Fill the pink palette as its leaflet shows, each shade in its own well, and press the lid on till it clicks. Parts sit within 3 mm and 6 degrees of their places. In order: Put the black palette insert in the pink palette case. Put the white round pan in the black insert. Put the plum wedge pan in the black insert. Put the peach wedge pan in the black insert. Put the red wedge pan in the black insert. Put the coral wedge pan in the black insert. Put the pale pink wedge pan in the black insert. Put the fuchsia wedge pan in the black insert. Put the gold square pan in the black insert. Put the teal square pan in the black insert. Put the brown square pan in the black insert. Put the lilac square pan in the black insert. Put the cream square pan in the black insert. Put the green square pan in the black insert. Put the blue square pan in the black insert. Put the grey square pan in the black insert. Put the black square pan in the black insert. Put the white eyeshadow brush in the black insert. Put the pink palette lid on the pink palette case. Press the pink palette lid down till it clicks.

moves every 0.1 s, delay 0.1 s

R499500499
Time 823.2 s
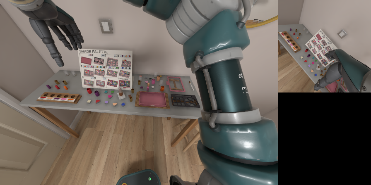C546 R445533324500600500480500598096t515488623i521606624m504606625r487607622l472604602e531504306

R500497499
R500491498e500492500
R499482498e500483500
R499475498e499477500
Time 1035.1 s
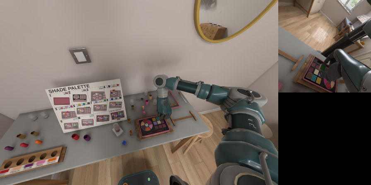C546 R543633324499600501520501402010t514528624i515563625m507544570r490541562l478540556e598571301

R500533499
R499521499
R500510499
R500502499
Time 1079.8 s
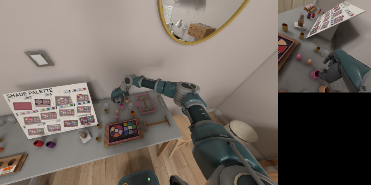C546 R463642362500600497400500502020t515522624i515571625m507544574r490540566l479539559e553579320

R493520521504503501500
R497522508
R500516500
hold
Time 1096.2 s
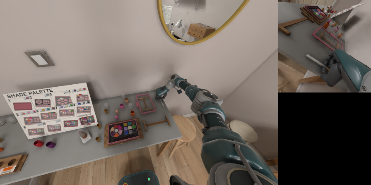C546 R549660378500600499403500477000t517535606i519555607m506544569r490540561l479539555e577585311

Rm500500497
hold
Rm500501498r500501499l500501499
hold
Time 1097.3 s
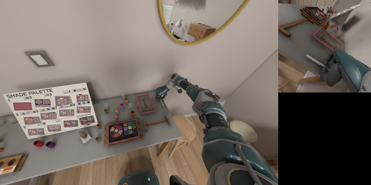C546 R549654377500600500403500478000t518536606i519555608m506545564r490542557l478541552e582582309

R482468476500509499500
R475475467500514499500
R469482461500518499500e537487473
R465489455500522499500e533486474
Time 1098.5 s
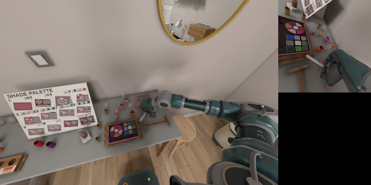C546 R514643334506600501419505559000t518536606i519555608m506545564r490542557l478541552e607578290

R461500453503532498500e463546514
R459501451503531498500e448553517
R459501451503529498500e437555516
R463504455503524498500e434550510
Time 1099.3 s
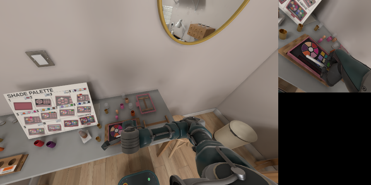C546 R487646300510600502476501597000t518536606i519555608m506545564r490542557l478541552e567615295

R496505494
hold
R499500499
hold
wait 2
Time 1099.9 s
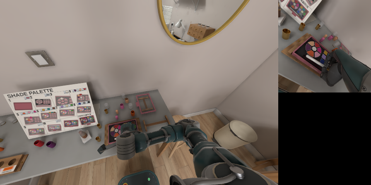C546 R486647299510599502477500597000t518536606i519555608m506545564r490542557l478541552e565617295

R499501500
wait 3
R499501499500500499500
R498503499501500497500
R497504499501501496500
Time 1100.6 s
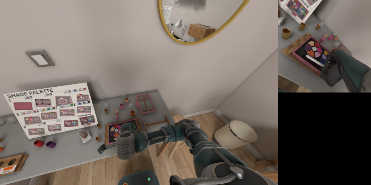C546 R486648300511599502477501597000t518536606i519555608m506545564r490542557l478541552e565617295

R496505499501501495500
R497505499501501496500
R497506499501500497500
R499505499
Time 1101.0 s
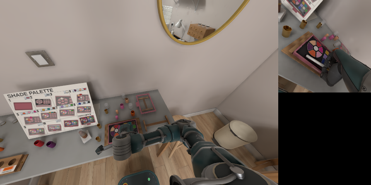C546 R485650300517599503478501598000t518536606i519555608m506545564r490542557l478541552e561618295

R499504498
R499503498
R498503499
hold
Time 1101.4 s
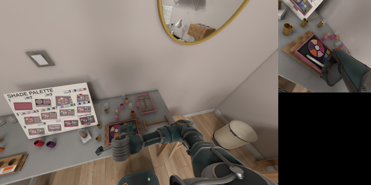C546 R484652299518598503478500598000t518536606i519555608m506545564r490542557l478541552e560618294

hold
hold
Rt500501500i500498499
Rt500499500i500499500
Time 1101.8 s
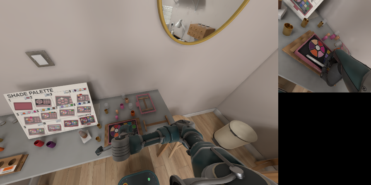C546 R484652299518598503478500598000t518536606i519555608m506545564r490542557l478541552e560618294

Ri500501500
Rt500498500i500502500
Rt500498501i500503500
Rt500495501i499506500m500500502r500499502l500500501
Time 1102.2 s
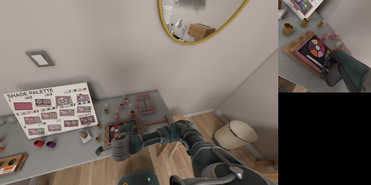C546 R484652299518598503478500598001t518535606i519556608m506545564r490542557l478541552e560618294

Rt500495500i499507500m500499505r500499504l501498503
Rt500497499m500500506
Rm500500506l500499502
Rm500500505r500500502l500500502
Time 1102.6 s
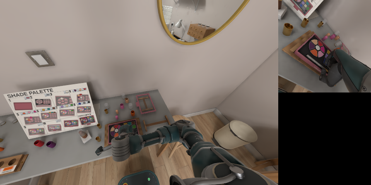C546 R484652299518598503478500598009t518530606i518563608m506544570r490541561l479539555e560618294

R499499499
R499496499r500500502
R499491498r500500502l500500502
R498486498m500500501r500500502e494482521
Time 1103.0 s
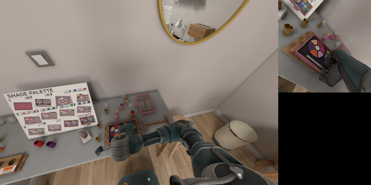C546 R484651299518598503478500598009t518530606i518564608m506544574r490541563l478539557e560618295

R499483498r500500502e489460542
R500481500r500500502l501500501e487449547
R501484500l501500501e490460532
Re495479515
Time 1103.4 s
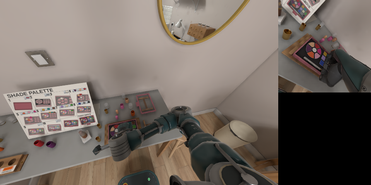C546 R484644299517598504478500598009t518530606i518564608m507544574r490541565l478539559e556606307

hold
hold
hold
Rt500498502i499503502m500500501
Rt500487511i499514505m499503510r500500503l500499501
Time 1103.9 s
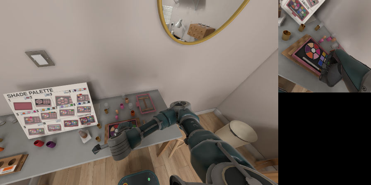C546 R484643299517598504478500598009t518530606i518564608m507544574r490541566l479539559e555601311

Rt499464516i498536509m497527535r499509529l501498514
Rt496444504i501550502m497564538r496544548l497519540
Rt497448490i504546495m499579521r498582536l492562540
Rt498469486i505530490m500558501r499582509l489582512
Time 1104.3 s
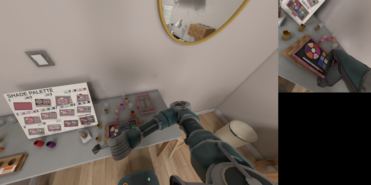C546 R484643299517598504478500598071t517497622i516598617m504568609r489549596l479538577e555601311

Rt500486489i503515493l493567485
Rm500511496l499528483
Rl501508492
R501496504500498500500t500505505i500496504m500498504r500495505l502498502
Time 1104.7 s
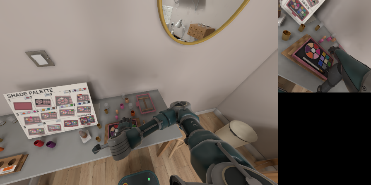C546 R484643299518598504478500598096t515464607i521629607m504628610r488630605l470621588e555601311

R505490513499494500500t500505504r500494505l501499501
R510487525499488500500t500504504i500495504m500494504r500494505l501499502
R515489536498482500500t500504503i501494505m500495504r500495504l501498502
R518493544497476500500
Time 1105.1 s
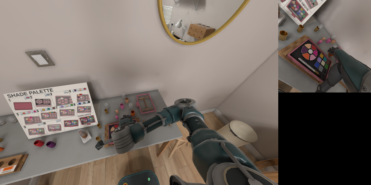C546 R487640307517598504467502594096t515468611i521625612m504624614r488625610l471620589e567592312

R519496549497471501500t500503502l501498503e564455490
R519497551496467502500t500503502i500499501e559457484
R520497551496464502500t500499499i500498501m500499500e549461482
R519498548497466503500t500502501i499497501m500498500
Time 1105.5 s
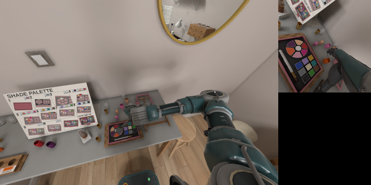C546 R494639324516599505436506577096t515472614i521621615m504621616r488622613l472618591e585579309

R517498543497469504500t500499500i500499500m500499500e521472491
R515499539497472504500t500503502i500499500m500499500e510477497
R514498539497475504500t500504502i500499501e501484502
R514500538498476504500t500499499i500502499m500501500
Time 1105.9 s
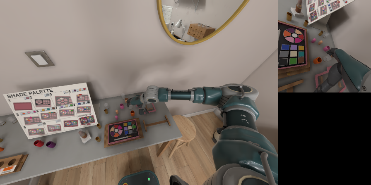C546 R501639342510599505409507540096t515473615i521619616m504620616r488622613l472616593e594567305

R514500538498476503500t500499499i500502499
R516503540498475503500
R516505544497474504500
R515510541498476504500
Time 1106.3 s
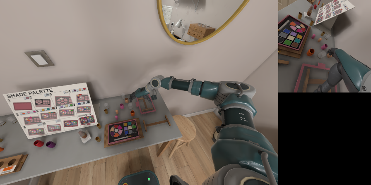C546 R508639358504600503400504508096t515473614i521620615m504621616r488622613l472616593e591568308

R513513535499481503500
R509517524499487502500
R506518514499492501500
R502512505
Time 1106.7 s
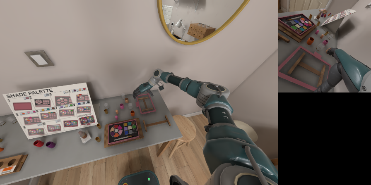C546 R513644372498600500402498480096t515473614i521620615m504621616r488622613l472616593e578576313

R501504501
hold
hold
hold
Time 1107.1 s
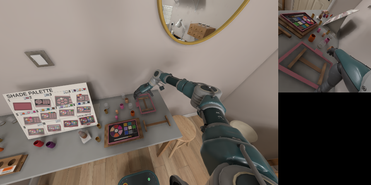C546 R514647374498600499403498477096t515473614i521620615m504621616r488622613l472616593e575578314

hold
hold
R499499499
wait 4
R500502499
R500505499
R500506498
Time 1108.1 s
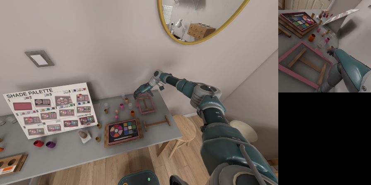C546 R514649374498600499403498477096t515473614i521620615m504621616r488622613l472616593e574578315

R500505498
R500505499
R500505499
R499505499
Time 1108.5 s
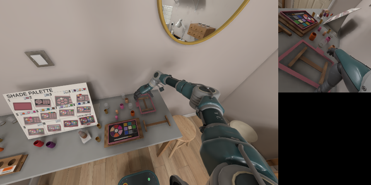C546 R514651374498600499403498477096t515473614i521620615m504621616r488622613l472616593e574579314

R500505498
R500504498
R500504499
R499504499
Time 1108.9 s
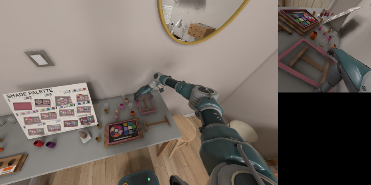C546 R514653374498600499403498477096t515473614i521620615m504621616r488622613l472616593e573580314

R499503499
R499501499
hold
hold
Rt500502502i500498502m500497502r500496502l500497503
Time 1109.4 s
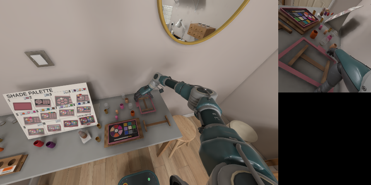C546 R514654374498600499403498477096t515473614i521620615m504621617r488622613l472616593e572581314

Rt500505503i500496503m500495503r500494504l500495505
Ri500495503m500495503r500494504
Ri500494504m500495503r500495503l500495504
Rt500502501i500495503m500495503r500495503l500496503
Ri500496503m500496503r500495503l500496503
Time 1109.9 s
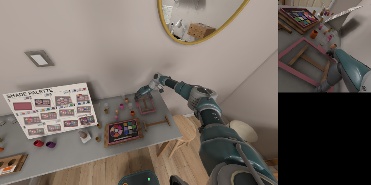C546 R514654374498600499403498477096t515478617i521614619m504615620r488615617l472610598e572581314

Rt500503502i500499500m500496503r500495503l500494504
Rt500498499m500495503r500495503l500494504
Rt500499500i500498501m500499500r500499500l500497502
Rt500505501i500496502r500498500
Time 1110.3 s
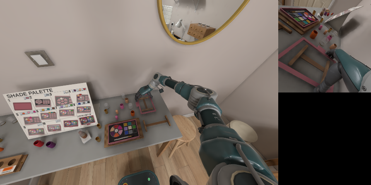C546 R514654374498600499403498477096t515478618i521613620m504611623r488611620l472604602e572581314

Rt499511504i500494503m500499499r500498500
Rm500498500r500499500
Ri500494503m500497501
Rt499506502i500492503m500496501
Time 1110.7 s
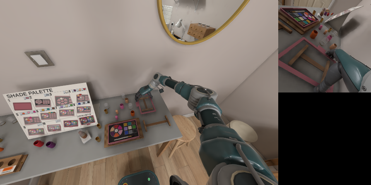C546 R514654375498600499403498477096t516482620i521613621m504613622r488612619l472604603e572581314

Rt498505501m500495501
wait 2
R499500498
hold
R499498498
R498487496501499500500
R495473492501497500500
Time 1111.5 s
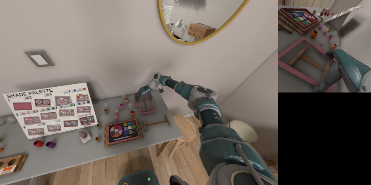C546 R514654374498600499403498477096t515481619i521612621m504612622r487612619l472604603e572581314

R488466481500492500500e510484500
R480470469500485500500e506484502
R473479458500477500500
R469486453500471500500
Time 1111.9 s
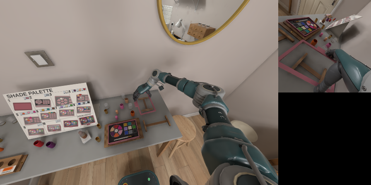C546 R510643368498600500406498466096t515481619i521612621m504612622r488612619l472604603e577576314

R466492450499467500500
R466496450500464500500e476500509
R467499450500463500500t498504501m501495501r501497501e472499510
R468500450500462499500
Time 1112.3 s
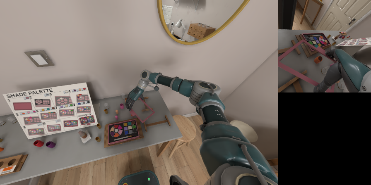C546 R497639349498600499430498429096t515481619i521612621m504612622r488612619l472604603e571575317

R468500450500463499500
R467500450500463499500
R468501451499466500500
R469502452499469500500e458502505
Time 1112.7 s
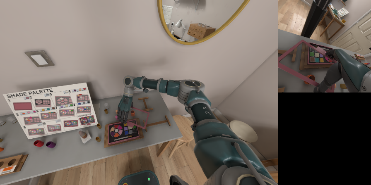C546 R484639329499600499476498403096t515481619i522612621m504612622r488612619l472604603e558576320

R472504457500474500500
R475505462501480499500i499494502m500496501r499497501
R481509470500486499500
R487511479499491500500
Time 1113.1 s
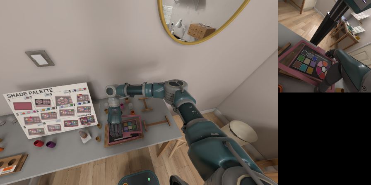C546 R473641312500600498514498401096t515481619i521612621m504612622r488612619l472604603e543577322

R493508489499495500500
R497503496
hold
hold
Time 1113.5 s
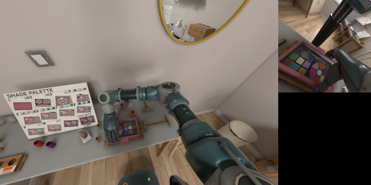C546 R469644306500600497523497403096t515481619i521612621m504612622r487612619l472604603e537579321

hold
R499502499501500499500
R498504499501500497500
R498506498500500495500
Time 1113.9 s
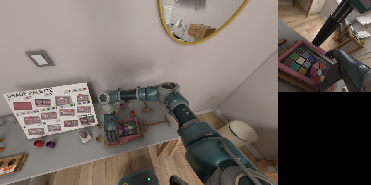C546 R469645307502600498522498403096t515481619i521612621m504612622r487612619l472604603e536579321

R498506498500500495500
R498506498500500495500
R498505499501500496500t500504501r501496501
R498505499501499496500
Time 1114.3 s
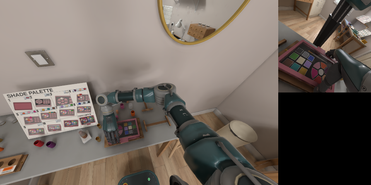C546 R469647306508600497522496403096t515480619i521612621m504612622r487611619l472604603e533580320

R499505499
R499505499500500498500
R500505499
R499504499
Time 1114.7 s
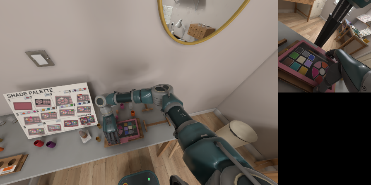C546 R469649306511599498523495403096t516480619i521611621m504611623r488611619l472604603e531581320

R499504499
R500504499
R500503499t498505502i500495502r500498501
R500499499
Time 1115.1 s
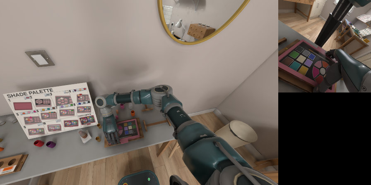C546 R469651306511599498523495403096t516480619i521611621m504611623r488611619l472604603e530582319

hold
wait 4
Rt499504501i500496502m500497501
Rt500501500i500499500m500499500r500499500
Rt500499500i500501500m500501500r500501500
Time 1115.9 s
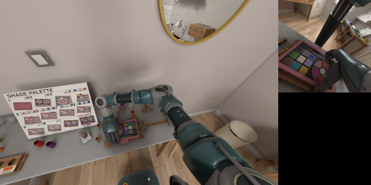C546 R469650306511599498523496403096t516480619i521612621m504612623r488612619l472604603e530582319

Rt500498499i500501499m500501499r500502499l500501499
Rt500498499i500502499m500502499r500502499l500502499
Rt498498498i500502498m500503498r500503498l500504498
Rt502496497i500505496m500505496r500505496l500506496
R499500499t498498498l500509494
Rt500499499m500503498r500503498
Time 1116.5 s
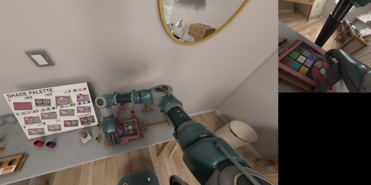C546 R469650306511599498523496403096t515476617i521615619m504615620r488615617l472606601e530582319

hold
Rr500501500l500504497
R500497499l500504497
R500494499i500499500
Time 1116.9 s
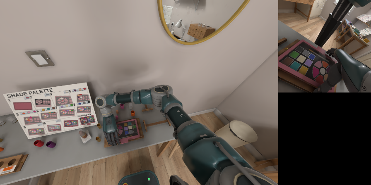C546 R469650306511599498523495403096t515475616i521618616m504618618r488619614l472612597e530582319

R500490499
R500489499
R500489499
R499492499
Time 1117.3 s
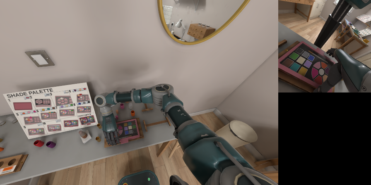C546 R469647306511599498523496403096t515475616i521617616m504618618r488619614l472614595e531581320

R499495499
hold
hold
hold
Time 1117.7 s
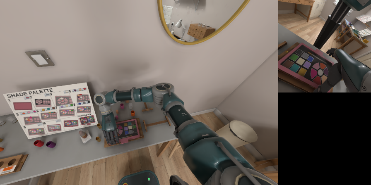C546 R469645306511599498523496403096t515475616i521617616m504618618r488619614l472614595e531580320

hold
hold
R500501499
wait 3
R510499501501500503500t500505503i500497503m500494504r500494504l499495504
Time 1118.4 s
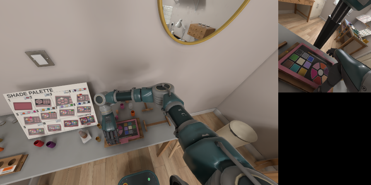C546 R469645306511599498523495403096t515475616i521617616m504618618r488619614l472614595e531580320

R520499503501500507500t500511507i500492506m500488507r500488507l500490508
R527500506501501508500t500512507i500490507m500487506r500487506l500489508
R526500505501501507500i500488506m500494503r500493503e536497501
R516500503501500505500t500507502i500492503m500495501r500496501
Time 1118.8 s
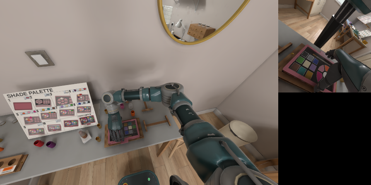C546 R476645308503600499522499402096t515485622i521610622m504607625r488607621l472604602e541580321

Rt500504501i500497501m500500501r500497501
Rt500507502i500498501m500498501
Rt500501500m500498500
Rt500498500m500501500
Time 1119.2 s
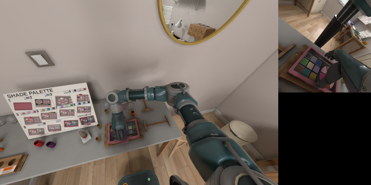C546 R479646309499600500522500403096t515492624i521604625m504605626r488604622l472602603e547579321

Rt500498499m500499499
R500502499t500499500m500499500
R500505499
R499506499
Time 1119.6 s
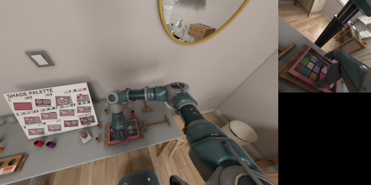C546 R479647309500600500522500403096t515490624i521602625m504603625r488603622l472602603e547580321

R499506499
R499507499
R500509499
R500511499
